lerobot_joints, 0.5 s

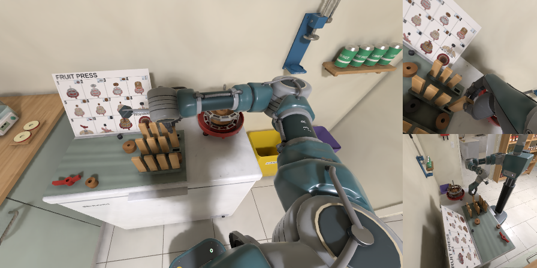R joints 81 44 -83 121 47 -97 93, 517 -109 184, 0 0 -100, 94 -35 0, 7, tips 15 34 124, 23 56 126, 6 57 125, -9 40 62, -20 38 55. Torso joints 749. Base. Camera 122 -38 615, 56 -29 -77, -45 -89 0
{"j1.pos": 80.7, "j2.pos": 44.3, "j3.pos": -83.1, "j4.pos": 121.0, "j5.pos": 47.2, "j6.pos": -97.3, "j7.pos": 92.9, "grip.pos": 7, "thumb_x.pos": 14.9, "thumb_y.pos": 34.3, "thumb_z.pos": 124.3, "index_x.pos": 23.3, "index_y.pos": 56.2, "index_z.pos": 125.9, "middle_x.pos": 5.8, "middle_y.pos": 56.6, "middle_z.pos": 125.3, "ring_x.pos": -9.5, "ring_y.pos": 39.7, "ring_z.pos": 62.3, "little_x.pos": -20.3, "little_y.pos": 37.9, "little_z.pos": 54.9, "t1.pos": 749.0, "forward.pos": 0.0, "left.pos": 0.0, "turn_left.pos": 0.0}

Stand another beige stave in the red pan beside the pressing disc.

{"j1.pos": 84.5, "j2.pos": 49.2, "j3.pos": -78.8, "j4.pos": 122.3, "j5.pos": 52.7, "j6.pos": -95.4, "j7.pos": 83.7, "grip.pos": 0, "thumb_x.pos": 17.0, "thumb_y.pos": 51.4, "thumb_z.pos": 118.5, "index_x.pos": 21.7, "index_y.pos": 47.2, "index_z.pos": 122.6, "middle_x.pos": 5.4, "middle_y.pos": 48.8, "middle_z.pos": 121.5, "ring_x.pos": -9.7, "ring_y.pos": 39.9, "ring_z.pos": 62.7, "little_x.pos": -19.8, "little_y.pos": 37.8, "little_z.pos": 54.6, "t1.pos": 749.0, "forward.pos": 0.0, "left.pos": 0.1, "turn_left.pos": 0.0}
